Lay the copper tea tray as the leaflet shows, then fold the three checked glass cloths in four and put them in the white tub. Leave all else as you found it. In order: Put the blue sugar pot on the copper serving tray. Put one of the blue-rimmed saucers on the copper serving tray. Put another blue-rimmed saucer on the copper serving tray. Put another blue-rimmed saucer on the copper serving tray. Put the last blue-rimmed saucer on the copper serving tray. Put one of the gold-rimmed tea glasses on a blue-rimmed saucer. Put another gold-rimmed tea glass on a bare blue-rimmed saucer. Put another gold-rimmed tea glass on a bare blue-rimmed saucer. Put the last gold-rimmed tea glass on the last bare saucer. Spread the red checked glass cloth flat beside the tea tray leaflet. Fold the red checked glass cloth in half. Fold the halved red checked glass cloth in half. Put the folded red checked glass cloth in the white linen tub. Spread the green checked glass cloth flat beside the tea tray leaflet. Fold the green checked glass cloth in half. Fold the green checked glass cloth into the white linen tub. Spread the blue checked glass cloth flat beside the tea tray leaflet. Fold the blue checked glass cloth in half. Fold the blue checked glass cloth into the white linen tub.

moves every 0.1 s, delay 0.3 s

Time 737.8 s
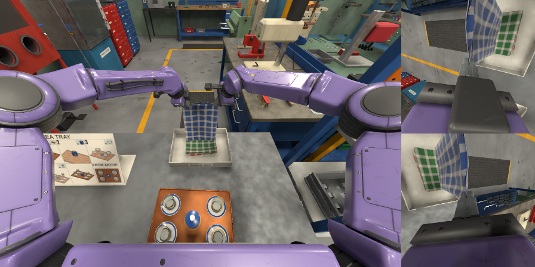C550 R519609389475585546485450585003e582544298 L481609387520586547489550414003e423539295 E500550

R500513503 L500513503e499507504
R500517500 L499516500
R500518498 L500518498
R500519495 L499519495
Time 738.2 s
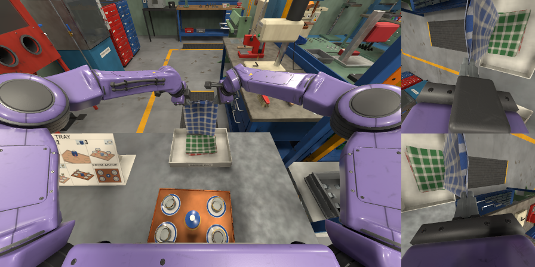C550 R519610393475584548485448584003e580547299 L482610390520585549489552415003e424541296 E500550

R500519492 L500519492499500500500
R501519487499500500500 L500519487
R500519482498500500500 L500518483498500500500
R500519477497500500500 L500519478497500500500
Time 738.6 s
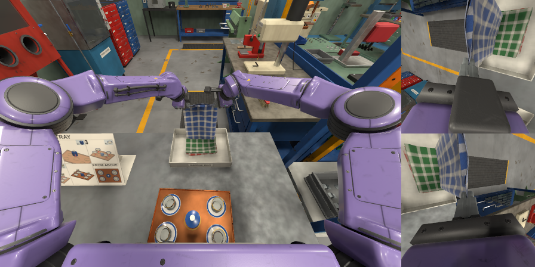C550 R519616392475584548485448584003e580548300 L482616390520585549489552415003e424543298 E500550

R500520473496500500500 L499520474496500500500
R500522469495500500500 L500522471495500500500
R500524466494500500500 L500524468494500500500
R500527463494500500500e507495495 L500527465493500500500
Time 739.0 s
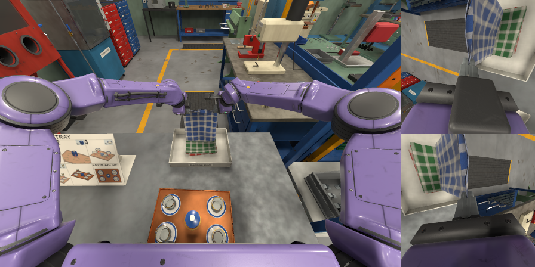C550 R519621387475585546485449585003e582549300 L481621385520586548489550414003e424542297 E500550

R501529461493500500500 L500530463493500500500
R501531460493500500500 L500531462493500500500e497499498
R500532459493500500500 L500532461493500500500
R500532460492500500500 L500532461492500500500
